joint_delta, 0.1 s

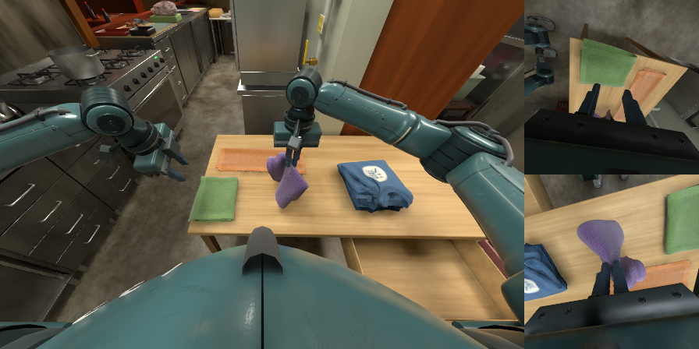R joints 77 25 -73 94 79 -102 66, 471 -85 989, -1 0 -100, 0 100 0, 8. L joints 76 63 -73 123 79 -80 -30, 429 218 1002, 26 -18 -95, 97 5 25, 40. Torso joints 423. Base. Head 0 49. Camera 107 0 1348, 66 0 -75, 0 -100 0

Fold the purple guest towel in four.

R500500500500500500501496 L495501502499503510499500 B500500500 E500500
